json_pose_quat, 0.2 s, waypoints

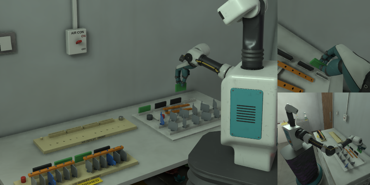R 474 -694 123, 2 2 -100, 86 -50 1, 3, tips 15 39 124, 24 57 126, 6 57 125, -10 40 58, -21 40 53. Base. Camera -166 1217 822, 39 -85 -35, -90 -43 2
{"arm": {"position": [0.474, -0.694, 0.123], "rotation": [0.003, -0.867, -0.498, -0.015], "gripper": 0.003, "thumb": [0.015, 0.039, 0.124], "index": [0.024, 0.057, 0.126], "middle": [0.006, 0.057, 0.125], "ring": [-0.010, 0.040, 0.058], "little": [-0.021, 0.040, 0.053]}, "base": [0.000, 0.000, 0.000]}

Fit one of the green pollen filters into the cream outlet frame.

{"arm": {"position": [0.507, -0.644, 0.122], "rotation": [0.015, -0.867, -0.498, -0.021], "gripper": 0.000, "thumb": [0.017, 0.057, 0.117], "index": [0.022, 0.048, 0.122], "middle": [0.006, 0.049, 0.121], "ring": [-0.010, 0.041, 0.057], "little": [-0.021, 0.041, 0.052]}}
